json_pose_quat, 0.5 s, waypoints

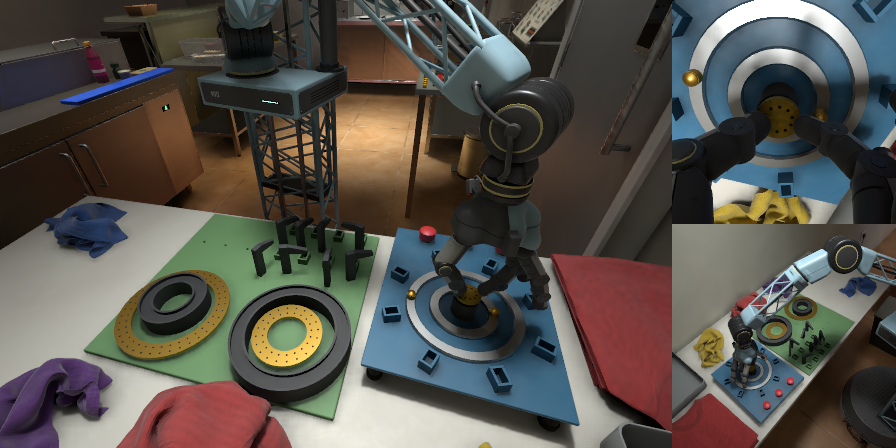R 454 758 117, 1 1 -100, -44 90 0, 18, tips 0 -23 175, 30 95 176, 0 18 177, -30 95 176. Camera 889 744 533, -70 -39 -60, -47 88 -3
{"arm": {"position": [0.454, 0.758, 0.117], "rotation": [0.008, -0.228, 0.974, 0.001], "gripper": 0.018, "thumb": [0.000, -0.023, 0.175], "index": [0.030, 0.095, 0.176], "middle": [0.000, 0.018, 0.177], "ring": [-0.030, 0.095, 0.176]}}

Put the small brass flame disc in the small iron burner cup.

{"arm": {"position": [0.455, 0.759, 0.113], "gripper": 0.004, "thumb": [0.000, 0.008, 0.159], "middle": [0.000, -0.026, 0.149], "ring": [-0.030, 0.095, 0.177]}}
